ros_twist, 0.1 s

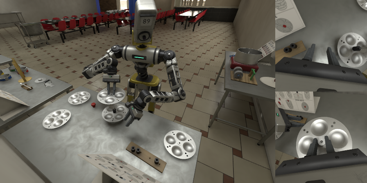R 427 -90 226, 60 18 -78, 29 -96 0, 25. L 545 68 127, 36 -46 -81, -78 -63 0, 40. Base. Camera 1003 310 740, -75 -28 -60, -34 94 -1

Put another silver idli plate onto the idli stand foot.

right_twist: {linear: {x: 0.006, y: 0.012, z: -0.045}, angular: {x: 0.00, y: 0.00, z: 0.00}}
right_gripper: {position: 0.000}
left_twist: {linear: {x: 0.000, y: 0.000, z: 0.000}, angular: {x: 0.00, y: 0.00, z: 0.00}}
left_gripper: {position: 0.040}
cmd_vel: {linear: {x: 0.000, y: 0.000}, angular: {z: 0.00}}
